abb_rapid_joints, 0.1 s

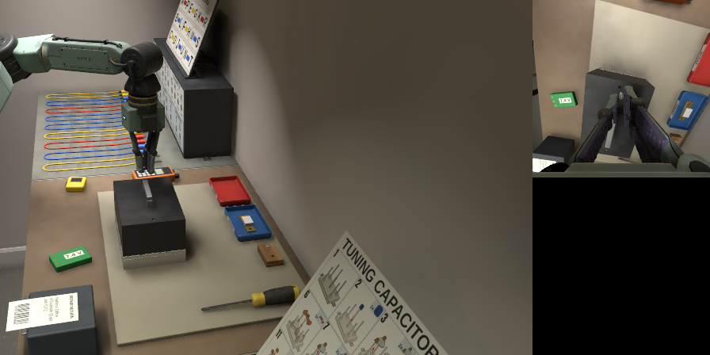R joints -79 109 73 116 -115 -96 37, 613 114 169, -1 0 -100, 98 21 -1, 8. Torso joints 618. Base. Camera 473 -1078 750, 31 84 -45, 95 -31 7
MoveAbsJ [-78.8,109.1,73.5,115.7,-114.8,-95.9,37.1], vmax, fine, tool0;
g_MoveTo 7.8;
Set_torso [617.9];
Set_base [0.0,0.0,0.0];

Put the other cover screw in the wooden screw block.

MoveAbsJ [-72.6,111.6,73.9,110.1,-116.3,-96.8,37.2], vmax, fine, tool0;
g_MoveTo 5.4;
Set_base [0.1,0.0,0.0];
